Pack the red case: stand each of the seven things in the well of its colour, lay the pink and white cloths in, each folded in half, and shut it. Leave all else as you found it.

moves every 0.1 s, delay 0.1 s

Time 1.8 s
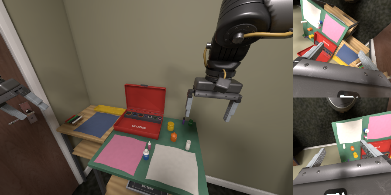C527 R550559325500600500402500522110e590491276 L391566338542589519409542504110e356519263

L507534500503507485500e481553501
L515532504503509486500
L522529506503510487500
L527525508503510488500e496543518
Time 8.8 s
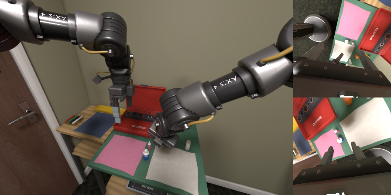C527 R513608341491589546586530458057e564504293 L478568344500600500522500598110e425491308

R478532509512461481500e492542526
R480532509512464482500e495545525
R484531509509472486500e497542521
R487529508506481491500e499538517
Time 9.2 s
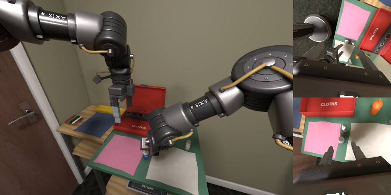C527 R504621345488583554599507512057e558520302 L478568344500600500522500598110e425491307

R493526508503490495500e500532513
R496523507502496498500e501528510
R499514505e503518506
hold
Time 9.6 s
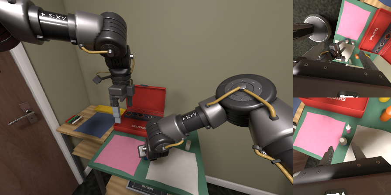C527 R501632349486582556597500525057e558534308 L478568344500600500522500598110e425491308

hold
hold
hold
hold
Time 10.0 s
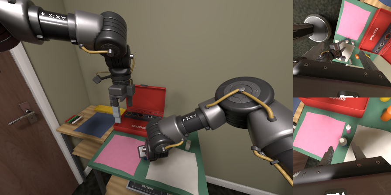C527 R501632349486582556597500525057e559536309 L478568344500600500522500598110e425491308

hold
R498510506e502513504
R497520512e505530508
R497526515499500500500
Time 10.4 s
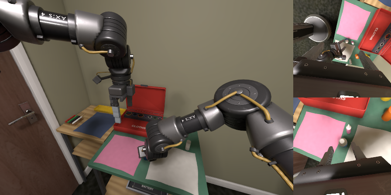C526 R501635351486582556597500525057e559538310 L478568344500600500522500598110e425491308

R498525514
R497522510e501526504
R497517506e506526503
R499509503e505517502
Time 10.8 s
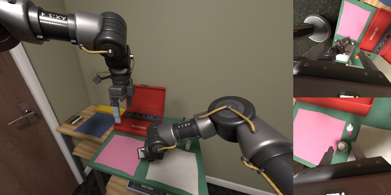C527 R499645356486582555597500525057e559550312 L478568344500600500522500598110e425491307

R501503501
hold
R500500499500500500475
hold
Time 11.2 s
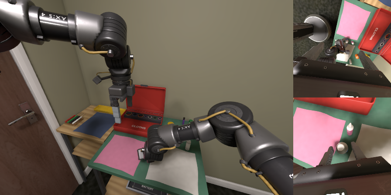C527 R499647356486582555597500525057e561555313 L478568344500600500522500598110e425491308

hold
hold
hold
hold
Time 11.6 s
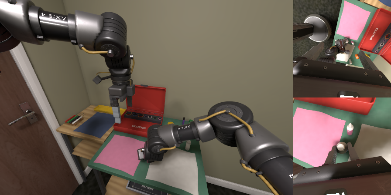C527 R499647356486582555597500525034e561555313 L478568344500600500522500598110e425491308

R500498500
R500487500500500500496
R500474500
R500462500
R500456500
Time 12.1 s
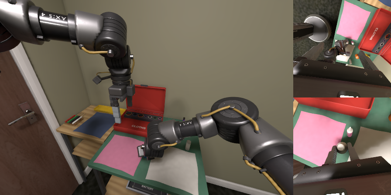C527 R499639356486582555597500525034e561551312 L478568344500600500522500598110e425491307

R500461500
R500472500
R500485500e499488497
Re499493498
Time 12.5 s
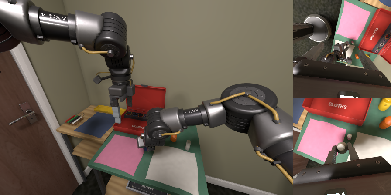C527 R499625356486582555597500525034e563540310 L478568344500600500522500598110e425491308

hold
R500500500
hold
B500500505
B500500513
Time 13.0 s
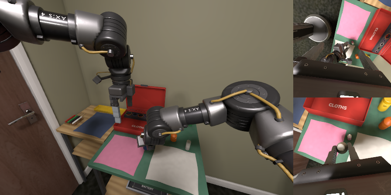C527 R499624356486582555597500525034e563538310 L478568344500600500522500598110e425491308

B500500523
R498500500 L498500500 B500500533
B500500542
L498500499 B500500550
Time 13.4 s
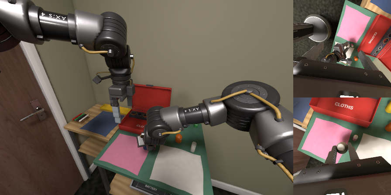C527 R499624356486582555597500525034e562539310 L478568344500600500522500598110e424491307

R499499499 B500500556
R499499499 B500500563
B500500568
L499499500 B500500573
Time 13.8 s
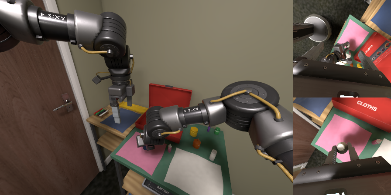C527 R499624356486582555597500525034e562538310 L478568344500600500522500598110e424491307

B500500578
L499500499 B500500580
B500500581
B500500582
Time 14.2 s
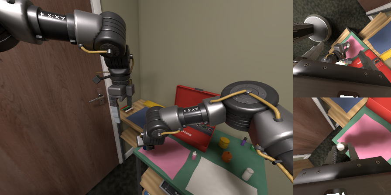C527 R499625356486582555597500525034e562538310 L477568344500600500522500598110e424491307

B500500581
B500500579
B500500576
B500500571
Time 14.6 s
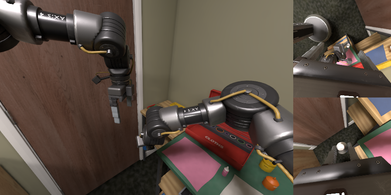C527 R499624356486582555597500525034e562538310 L477568344500600500522500598110e424491307

B500500566
B500500559
B500500553
L501499500 B500500544
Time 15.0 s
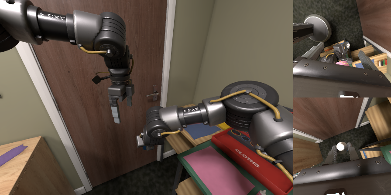C527 R499624356486582555597500525034e562539310 L477568344500600500522500598110e424491307

B500500537
L502500500 B500500527
R502500500 B500500518
L502500500 B500500508
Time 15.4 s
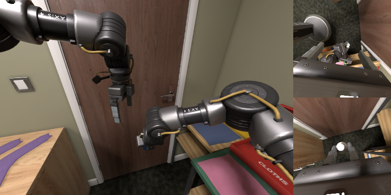C527 R499624356486582555597500525034e562538310 L478568344500600500522500598110e425491307

R502500500 B504500502
B515500500
B528500500
B541500499
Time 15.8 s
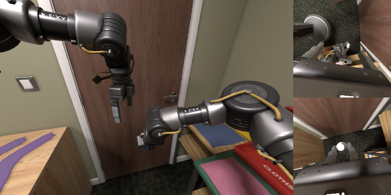C526 R499624357486582556597500525034e563539311 L478567344500600500522499598110e425491309

B550500499
B558500499
B562500500
B562500500
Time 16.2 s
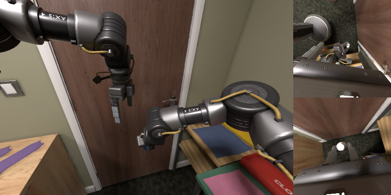C527 R499625356486582555597500525034e563539310 L478568344500600500522500598110e425491308

B561500500
B555500500
B546500500
B537500500
